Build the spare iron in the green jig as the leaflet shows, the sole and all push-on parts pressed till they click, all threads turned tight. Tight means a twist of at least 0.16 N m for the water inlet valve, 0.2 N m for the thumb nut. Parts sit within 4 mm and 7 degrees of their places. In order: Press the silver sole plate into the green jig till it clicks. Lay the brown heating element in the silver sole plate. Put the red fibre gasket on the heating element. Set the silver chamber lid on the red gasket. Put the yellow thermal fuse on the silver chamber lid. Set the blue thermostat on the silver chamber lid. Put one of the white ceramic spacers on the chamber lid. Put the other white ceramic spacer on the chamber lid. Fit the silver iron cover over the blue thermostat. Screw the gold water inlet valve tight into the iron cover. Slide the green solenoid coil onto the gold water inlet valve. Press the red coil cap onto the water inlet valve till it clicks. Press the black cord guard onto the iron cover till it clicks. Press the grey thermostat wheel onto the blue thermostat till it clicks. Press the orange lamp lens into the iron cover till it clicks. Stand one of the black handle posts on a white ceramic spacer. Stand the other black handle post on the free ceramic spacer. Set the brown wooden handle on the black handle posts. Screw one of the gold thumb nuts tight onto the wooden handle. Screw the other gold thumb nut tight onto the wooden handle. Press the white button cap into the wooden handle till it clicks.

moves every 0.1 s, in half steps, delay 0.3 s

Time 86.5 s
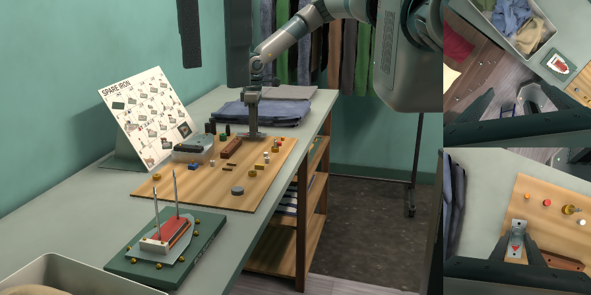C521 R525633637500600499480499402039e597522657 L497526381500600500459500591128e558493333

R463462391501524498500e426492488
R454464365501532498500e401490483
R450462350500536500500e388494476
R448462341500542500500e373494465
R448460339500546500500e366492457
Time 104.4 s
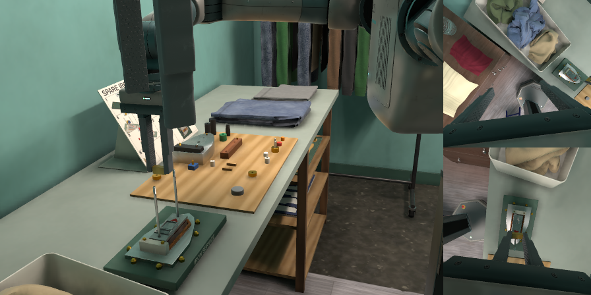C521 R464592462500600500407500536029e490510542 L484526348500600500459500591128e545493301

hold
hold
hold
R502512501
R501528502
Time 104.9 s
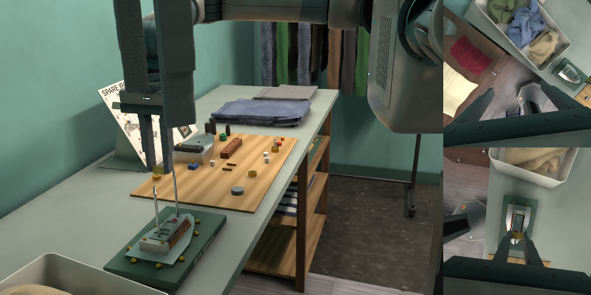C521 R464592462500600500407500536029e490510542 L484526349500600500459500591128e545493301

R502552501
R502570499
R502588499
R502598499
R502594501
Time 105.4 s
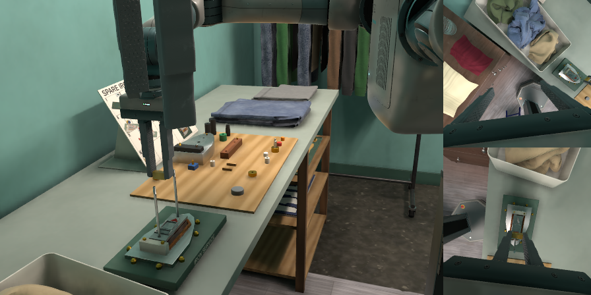C521 R464597462500600500407500536029e490514541 L484526349500600500459500591128e545493301

R503580503
R501558502
R501536502
R502520501
hold
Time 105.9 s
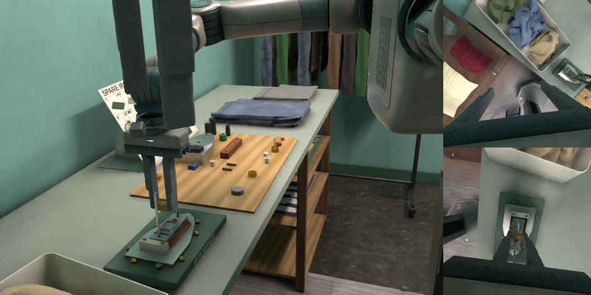C521 R464615461500600500407500536029e490524540 L484526349500600500459500591128e545493301

hold
hold
hold
R500506494
R497514487
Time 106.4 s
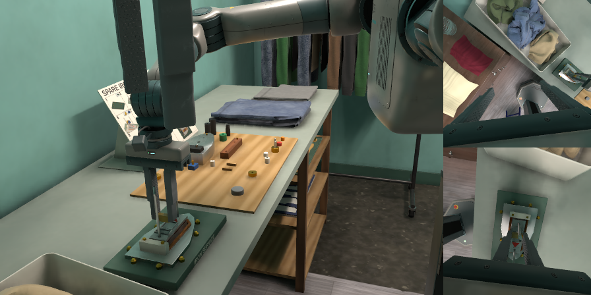C521 R464620461500600500407500536029e490528539 L484526349500600500459500591128e545493301

R497518487
R498516493
R500514500
R501514502
R501514502
R501512502
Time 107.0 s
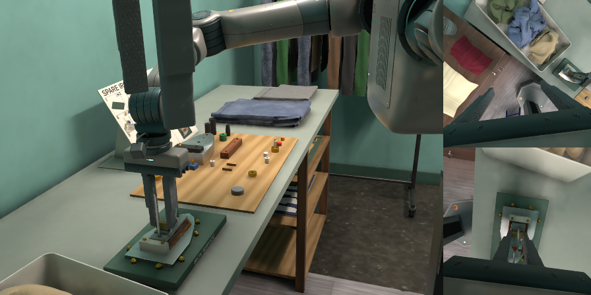C521 R463623459500600500407500536029e490530536 L484526349500600500459500591128e545493301

R502508501
hold
hold
R502502501500502500513
hold
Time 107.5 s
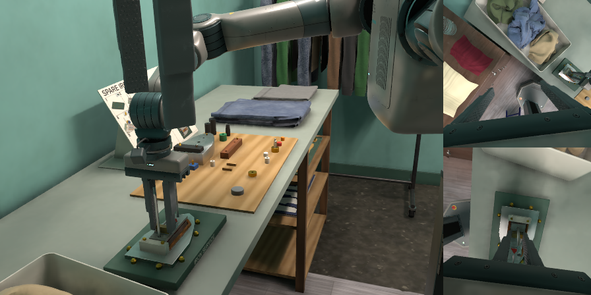C521 R463625459500600500407500536029e490531536 L484526349500600500459500591128e545493301

hold
R504498501500500500500
hold
hold
hold
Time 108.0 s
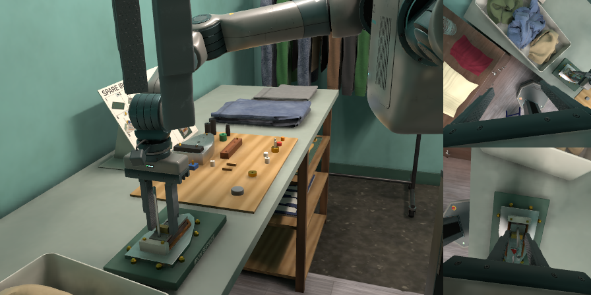C521 R463626459500600500407500537042e490532536 L484526349500600500459500591128e545493301

hold
R501480502
R501458502
R501424502
R501396502e495432509
R501374502
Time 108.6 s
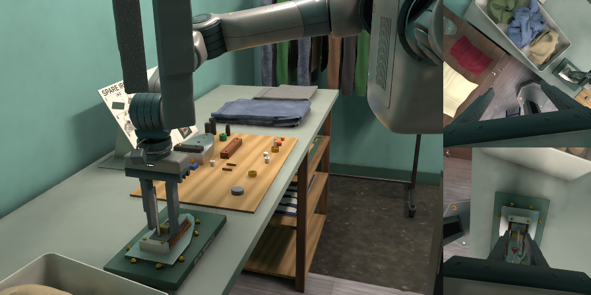C521 R463623459500600500407500537042e490530536 L484526349500600500459500591128e545493301

R503364503500500500497
R504378507500500500497
R504400518
R506436539
R507464566
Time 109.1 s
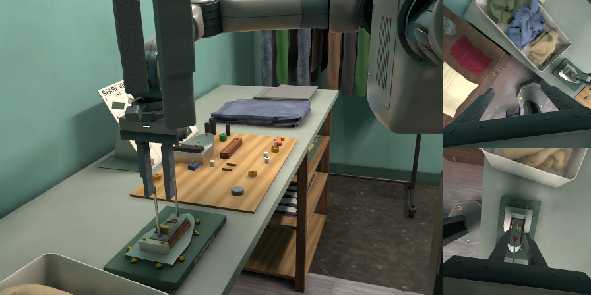C521 R463600460500600500407500537039e490515539 L484526349500600500459500591128e545493301

R508488600
R510502629500502500500
R513512651500504500500
R516520664e556508629
R515530668501504498500e564510629
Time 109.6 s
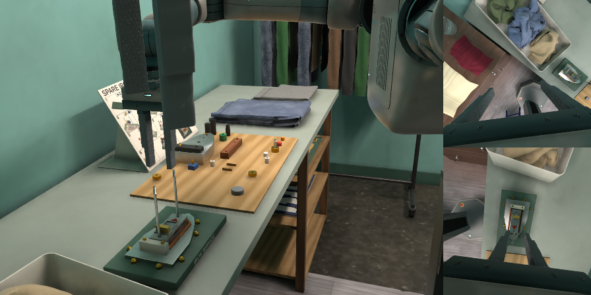C521 R464592474500600500407500537039e494510553 L484526349500600500459500591128e545493301

R515538668501504498500
R515544668
R515550668500504500500
R515550668502504501500
R515548668502504501500
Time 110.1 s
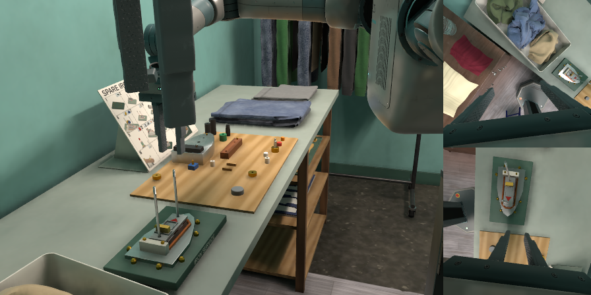C521 R466597504500600500408500539039e504511576 L484526349500600500459500591128e545493301

R515548666502504501500e588520586
R515548666500504500500e589516578
R514548663500504500500e582514566
R513546657
R512542640502502501500
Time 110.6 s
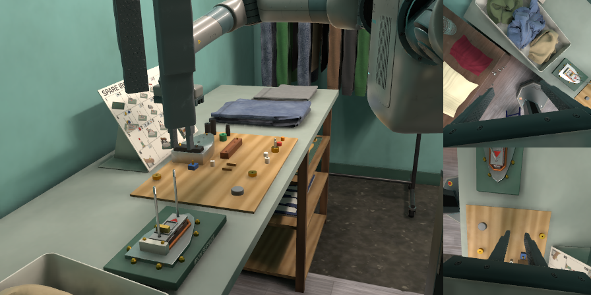C521 R469608539500600500409500542039e523517598 L484526349500600500459500591128e545493301

R510534617
R508524583
R506516555
R503508528
R503502513
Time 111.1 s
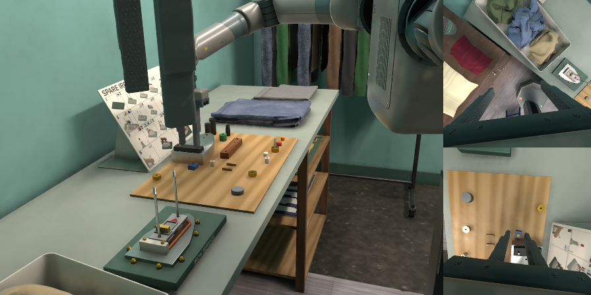C521 R472617570500600500410500543039e541521611 L484526349500600500459500591128e545493301

hold
hold
hold
R502514499500502500500
R503532497
R505556497
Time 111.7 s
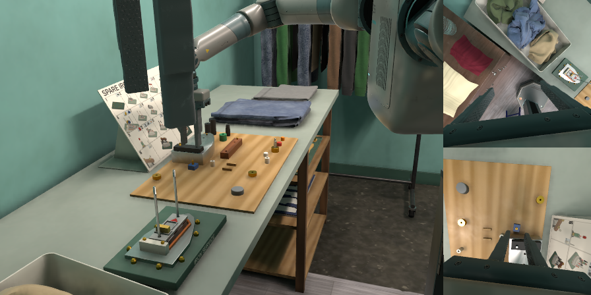C521 R472618573500600500410500543039e542522612 L484526349500600500459500591128e545493301

R504572499
R504576499
R502570499e481532485
R502552501e485520488
R502536501499502502500
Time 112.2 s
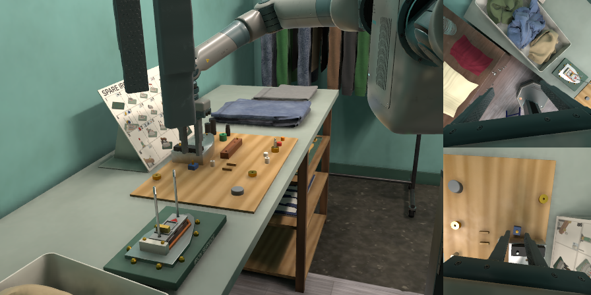C521 R472629573500600500410500544039e540527610 L484526349500600500459500591128e545493301

R502518501
hold
hold
R502498501500500500475
hold
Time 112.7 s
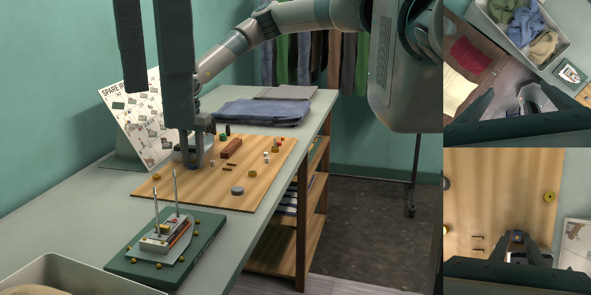C521 R472637573500600500411500545039e539530609 L484526349500600500459500591128e545493301

hold
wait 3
R502486501
R502470501
R502444501
R502422499
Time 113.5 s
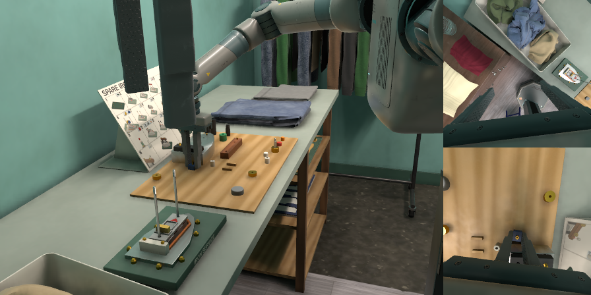C521 R472637573500600500411500545023e539529609 L484526349500600500459500591128e545493301

R501404496
R503398490
R501410475500498500500
R500430454e482470491
R497448418e461478477
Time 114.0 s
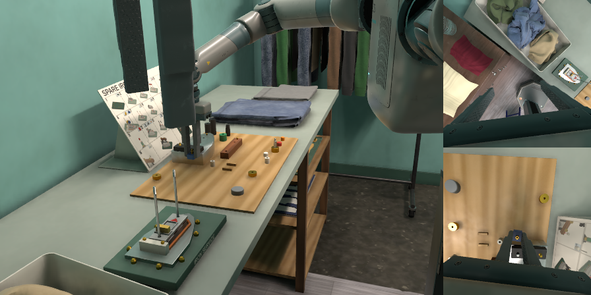C521 R472624573499600500411500545023e542523611 L484526349500600500459500591128e545493301

R495456389501498498500e440478463
R494458364
R493458349498496499500
R493456343498496499500
R492456338498496499500e409482421
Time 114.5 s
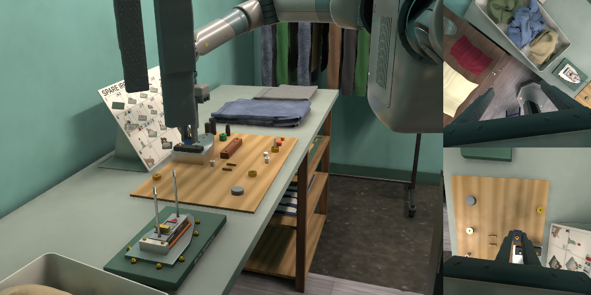C521 R472611561500600500410500544023e538519609 L484526349500600500459500591128e545493301

R494456339500496500500e406478410
R492456338500496500500e405480400
R494456339500494500500e410482395
R494456339e416480390
R494460339498496501500e422482383
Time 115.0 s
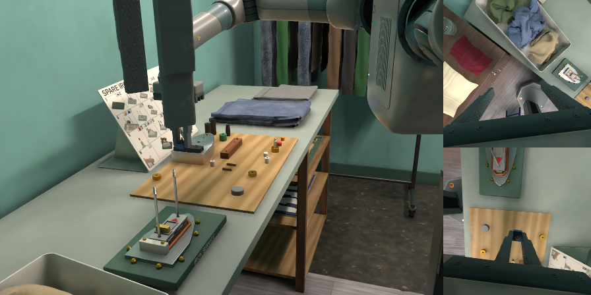C521 R469602526500600500409500541023e516514591 L484526349500600500459500591128e545493301

R492460340498496501500e426482374
R493468343
R493478349500496500500
R495492366
R497504389
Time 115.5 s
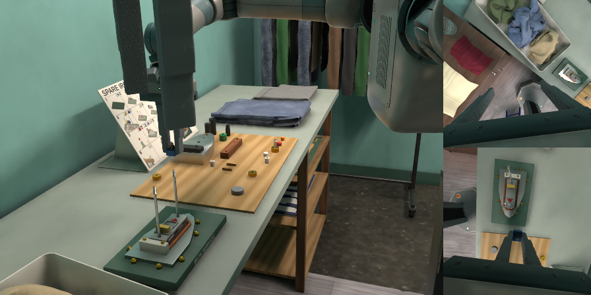C521 R467594492500600500408500539023e499510566 L484526349500600500459500591128e545493301

R498526423498498501500
R500548452
R502578478
R500600492
R502608501
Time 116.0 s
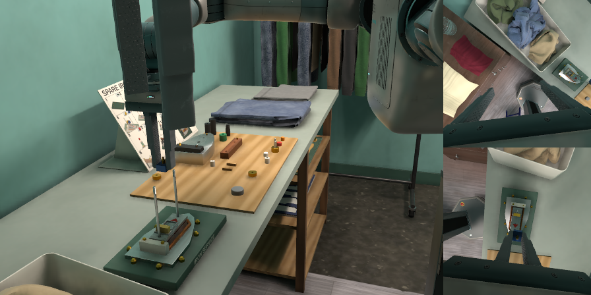C521 R465594467500600501407500537023e491513546 L484526348500600500459500591128e545493301

R500600500e498556483
R502576501e498542483
R502550501e499530487
R503526503
R503510503
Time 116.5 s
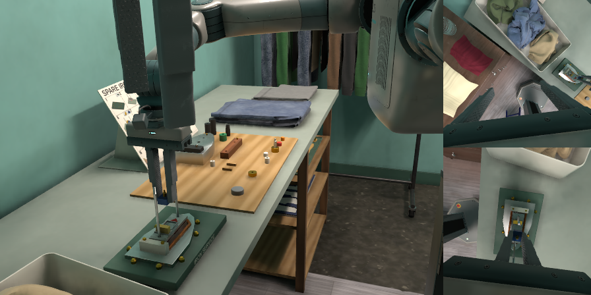C521 R465613465500600500407500537023e491523544 L484526349500600500459500591128e545493301

hold
hold
hold
R504510501
R506520502
